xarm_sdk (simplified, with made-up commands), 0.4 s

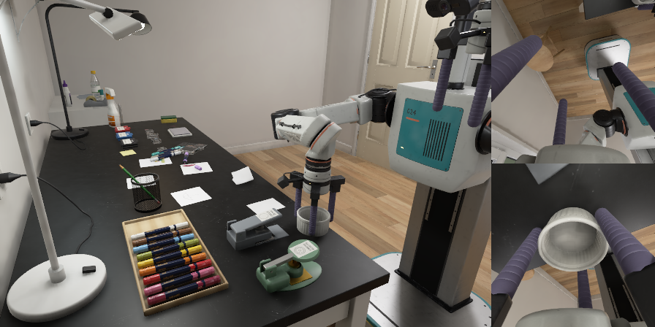R 566 24 24, 0 0 -100, 34 -94 0, 88. L 484 316 374, 0 0 -100, 0 -100 0, 116. Camera 1068 628 488, -41 -84 -36, -90 44 0
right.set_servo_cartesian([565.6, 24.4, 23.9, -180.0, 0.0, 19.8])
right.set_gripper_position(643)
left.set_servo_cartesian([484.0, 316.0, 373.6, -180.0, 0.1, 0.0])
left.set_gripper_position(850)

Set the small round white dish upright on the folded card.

right.set_servo_cartesian([566.1, 22.5, 60.4, -180.0, 0.1, 19.8])
right.set_gripper_position(596)
